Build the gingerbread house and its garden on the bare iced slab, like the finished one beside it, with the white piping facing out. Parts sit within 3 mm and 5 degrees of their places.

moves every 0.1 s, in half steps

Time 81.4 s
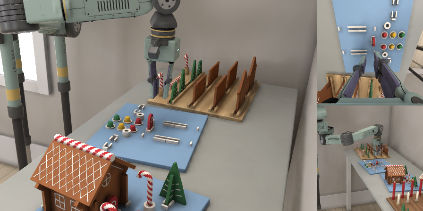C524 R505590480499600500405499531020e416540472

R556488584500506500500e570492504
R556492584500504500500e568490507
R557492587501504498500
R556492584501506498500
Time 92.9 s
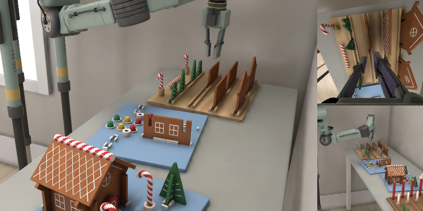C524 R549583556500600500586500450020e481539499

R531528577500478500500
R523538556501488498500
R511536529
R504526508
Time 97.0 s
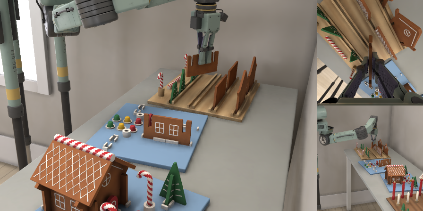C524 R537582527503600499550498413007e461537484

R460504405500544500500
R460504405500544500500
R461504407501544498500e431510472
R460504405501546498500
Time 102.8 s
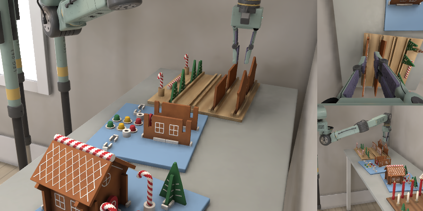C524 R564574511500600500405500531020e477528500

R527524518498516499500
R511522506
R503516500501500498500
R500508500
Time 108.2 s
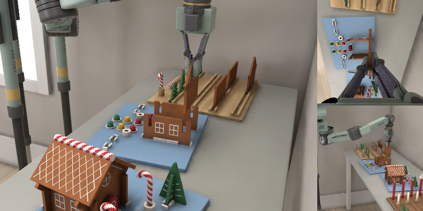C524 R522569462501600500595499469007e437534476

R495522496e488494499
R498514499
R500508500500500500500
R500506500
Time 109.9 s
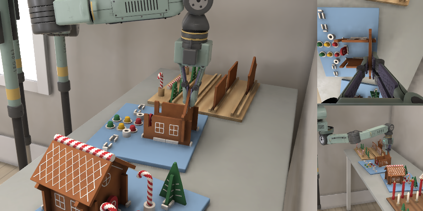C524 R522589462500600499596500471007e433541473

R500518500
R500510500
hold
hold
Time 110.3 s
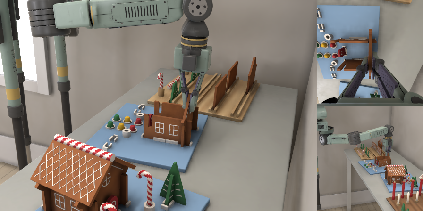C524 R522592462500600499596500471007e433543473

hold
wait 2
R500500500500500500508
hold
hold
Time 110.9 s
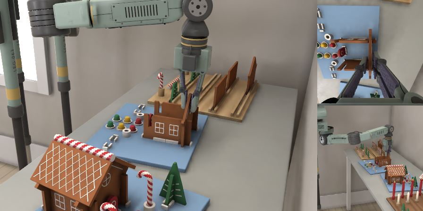C524 R522592462500600499596500471015e433543473

hold
hold
hold
R500484500
R500468500500500500505
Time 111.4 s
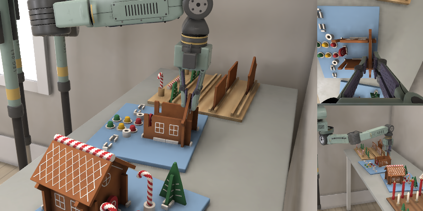C524 R522589462500600499596500471015e433542473

R499450502
R502440504
R511438516
R524442534
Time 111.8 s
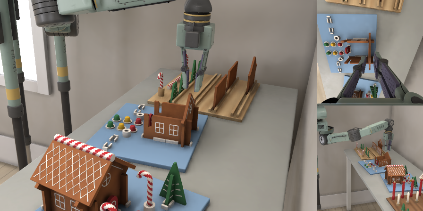C524 R523578463500600499596500471020e435536475

R539458558500502500500
R552472576500504500500
R559486584
R559494587500502500500
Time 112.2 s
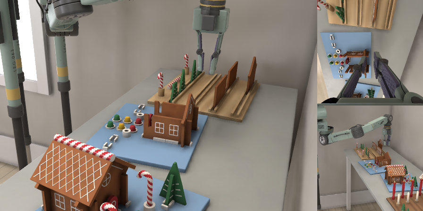C524 R535571481500600499595500469020e446532479

R559498587500504500500
R559498587501504498500
R559498587501504498500
R558498585
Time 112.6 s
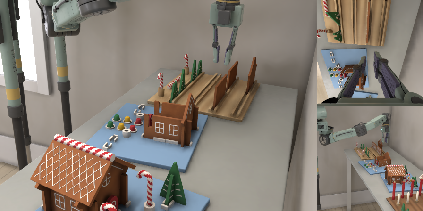C524 R549571500500600499594500467020e460530486

R559496587500502500500
R559496587500504500500
R559498584501504498500
R559498584501504498500
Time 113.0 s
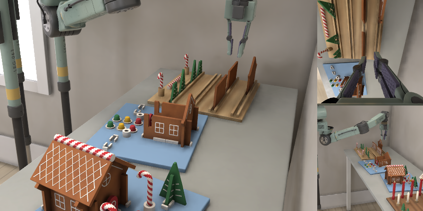C524 R562570519500600500593500464020e475530497

R558498585
R559498587500502500500
R559498587500504500500
R558500585
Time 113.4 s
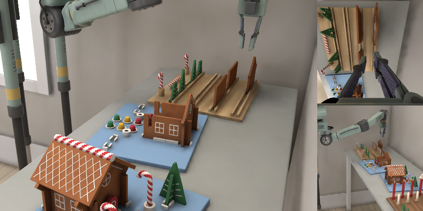C524 R573569535499600500593501462020e489530513

R558506585500502497500
R557516580500502497500
R545530563500502497500
R529538540
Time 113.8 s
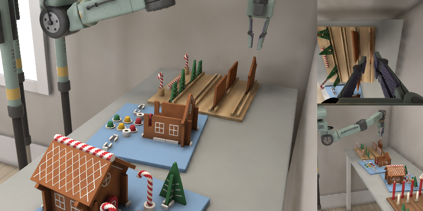C524 R586574553500600500592500460020e500533532

R515534517
R506524505
R502516501
R500510500
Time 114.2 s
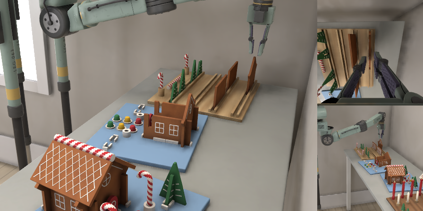C524 R587579555500600500592500461020e501536534

hold
hold
hold
R498514499
R498530499
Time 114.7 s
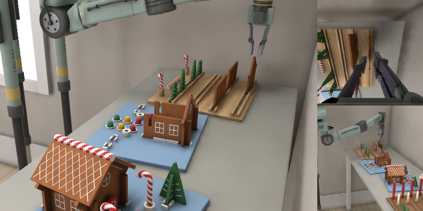C524 R587580555501600500592499460020e501537532

R498542499
R500544500500502500500
R500538500
R500526500
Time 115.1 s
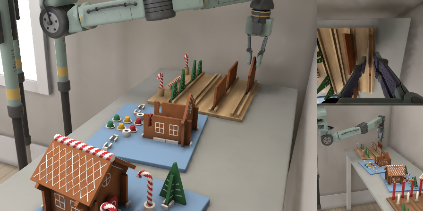C524 R587589555500600500592500460020e501541529

R500514500
R500510500
hold
hold
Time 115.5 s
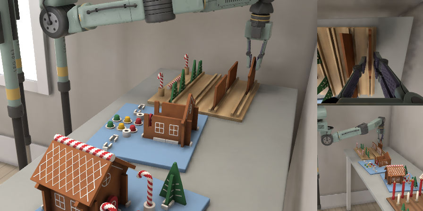C524 R587592555500600500591500460020e501542528

R500498500500500500488
hold
hold
hold
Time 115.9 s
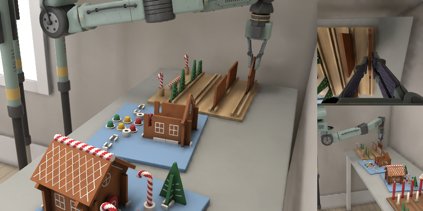C524 R587592555500600500591500460007e501542529

hold
hold
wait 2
R499484502
R499464502
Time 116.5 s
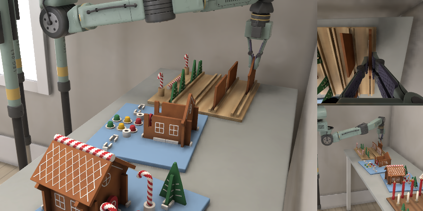C524 R587590555500600500591500460007e501541529

R500444500
R500432497
R492428491
R481426482
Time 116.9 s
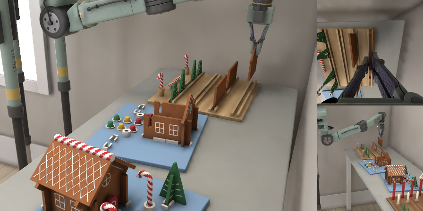C524 R586576554501600500591500460007e500535532

R459442458500498500500
R439460438
R427478421500498500500
R424488421500496503500
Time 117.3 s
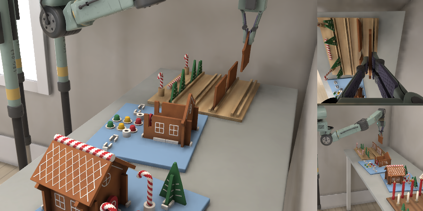C524 R576567544501600500592499461007e490529516

R420492420500496503500
R422494422
R421496419502498501500
R421496419502496501500
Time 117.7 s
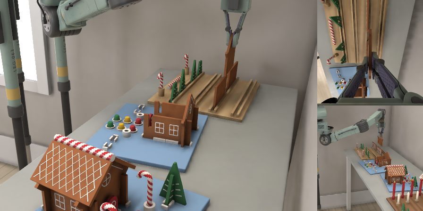C524 R557565525501600500593499463007e473527497

R422494422500496503500
R422494422500496503500
R421496419
R423496420500498500500
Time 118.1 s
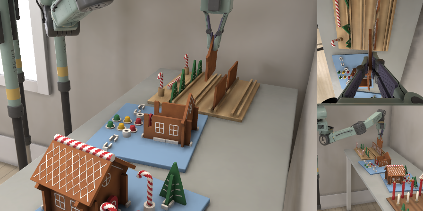C524 R540564507501600500594499466007e455527485

R422494422499496502500
R423494423500496503500
R423494420
R424496421502498501500
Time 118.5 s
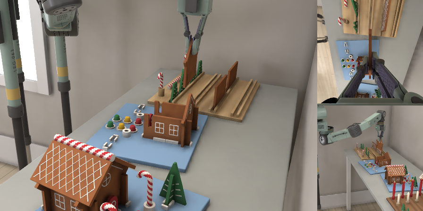C524 R522563490500600500595500468007e437528478

R423496423500496500500
R425500424499496502500
R433514430e432510493
R444530441e436496501
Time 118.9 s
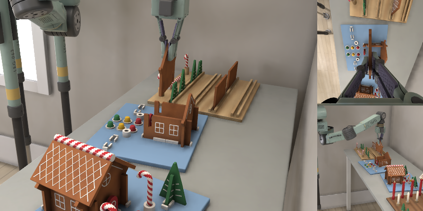C524 R506563474500600500595500470007e420531475

R462538461e450494502
R481534482500498500500
R495524496
R500516500
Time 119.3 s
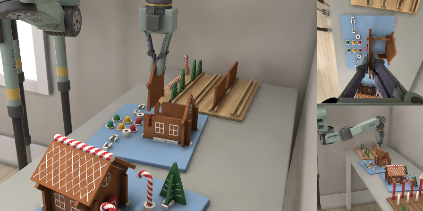C524 R501571468500600500596500471007e413532474

R500508500
R500504500
hold
hold
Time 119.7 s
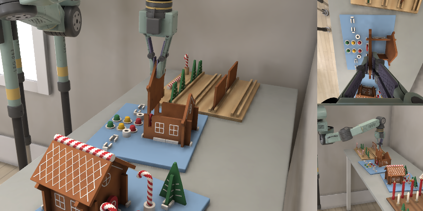C524 R501572468500600500596500471007e413532474

hold
R500512500
R500526500498500499500
R501534498
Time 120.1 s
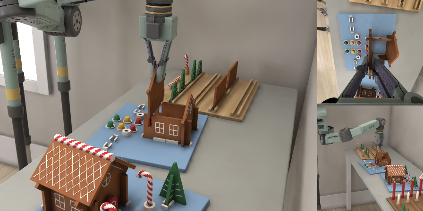C524 R501576468501600499596499471007e412534474

R500536500
R500536500
R500536500
R499538502
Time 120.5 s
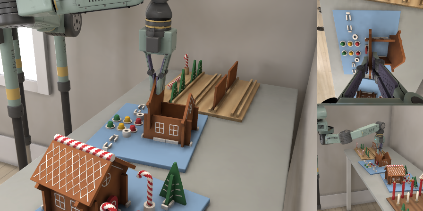C524 R501584468501600499596499471007e411538473

R500536500
R500530500
R500526500
R500518500
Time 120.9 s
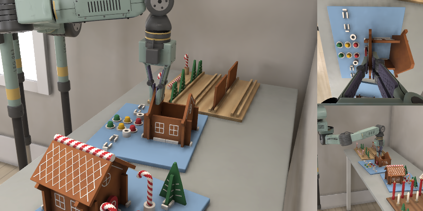C524 R501590468501600499596499471007e411541472

R500510500
hold
hold
hold
R500500500500500500508
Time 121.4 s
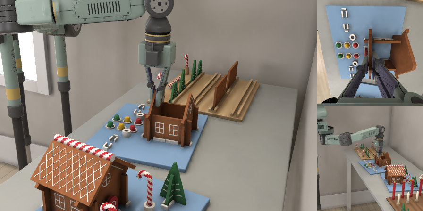C524 R501592468501600499596499471007e410542472

hold
hold
hold
hold
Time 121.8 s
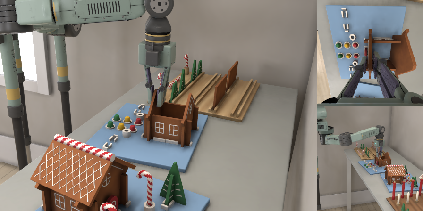C524 R501592468501600499596499471015e410542472

hold
hold
hold
hold
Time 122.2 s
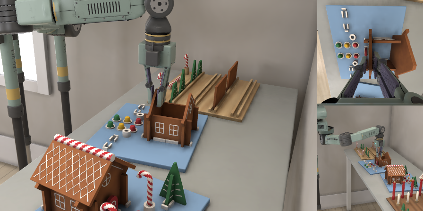C524 R501592468501600499596499471015e410542472

R500484500
R500466500500500500505
R500448500
R502440504
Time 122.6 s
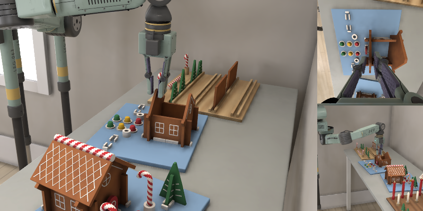C524 R501583468501600499596499471020e411538472

R512438520
R527446536
R545466560500502500500
R558484578
